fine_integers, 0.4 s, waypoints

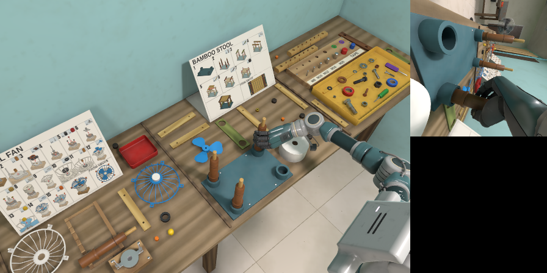R 622 -350 108, 83 15 -54, -19 98 0, 23, tips 14 29 124, 21 68 125, 4 65 125, -12 61 121, -27 63 109. Base. Camera 117 325 1181, 48 -37 -80, -61 -79 0
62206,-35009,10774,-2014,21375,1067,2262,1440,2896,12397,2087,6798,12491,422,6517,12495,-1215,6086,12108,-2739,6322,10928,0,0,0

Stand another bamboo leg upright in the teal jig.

62187,-35013,9737,-1878,21424,1183,793,1682,5854,11278,2013,4876,11835,465,5548,12119,-1176,5911,12039,-2686,6425,10903,8,21,3
